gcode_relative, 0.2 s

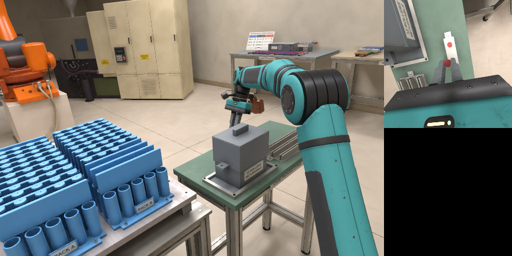R 547 -668 79, 14 31 -94, 92 -39 0, 15. Camera 211 358 536, 43 -82 -38, -90 -44 -8

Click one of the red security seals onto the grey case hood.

G91 G1 X-29.3 Y22.6 Z16.9 A0.0 B0.0 C0.0 S0.0
